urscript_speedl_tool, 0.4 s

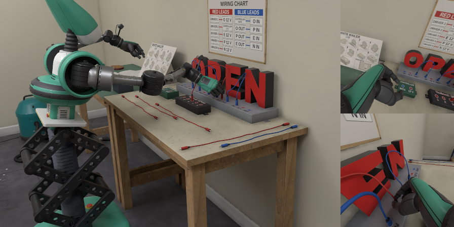R 239 493 1820, 57 71 41, 58 0 -81, 0, tips 15 38 124, 16 55 125, 6 44 73, -10 41 66, -21 39 59. L -192 325 2112, 58 71 -40, -57 -1 -83, 11, tips 15 -29 124, 15 -65 125, 6 -43 74, -10 -40 66, -21 -39 60. Base. Camera 578, -2 31 95, 100 6 0

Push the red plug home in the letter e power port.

speedl(in_tool([0.000, 0.000, 0.000, 0.00, 0.00, 0.00]), a=5) # right
rq_move(255) # right
set_thumb([0.003, 0.020, -0.006]) # right
set_index([0.004, -0.021, -0.008]) # right
set_middle([0.000, 0.000, -0.009]) # right
set_ring([0.000, 0.000, -0.007]) # right
set_little([0.002, 0.001, -0.007]) # right
speedl(in_tool([0.000, 0.000, 0.000, 0.00, 0.00, 0.00]), a=5) # left
rq_move(226) # left
set_thumb([0.000, 0.000, 0.000]) # left
set_index([0.000, 0.000, 0.000]) # left
set_middle([0.000, 0.000, 0.000]) # left
set_ring([0.000, 0.000, 0.000]) # left
set_little([0.000, 0.000, 0.000]) # left
set_base([0.000, 0.000, 0.000])
